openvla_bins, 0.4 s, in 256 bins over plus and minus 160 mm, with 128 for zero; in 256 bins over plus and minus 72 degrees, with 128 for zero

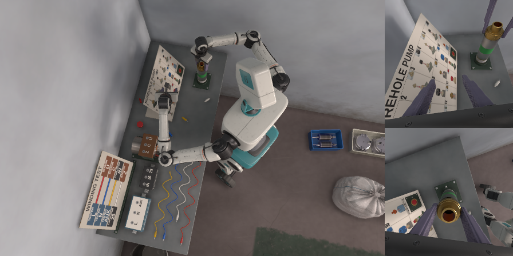R 59 -393 1882, 4 28 96, 77 60 -21, 59. L -139 -234 1826, 6 -39 92, 100 3 -5, 70. Base. Camera 1912, -4 -28 -96

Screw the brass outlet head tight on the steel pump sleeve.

128 128 128 129 137 159 142 128 128 128 128 128 128 139 128 128 128
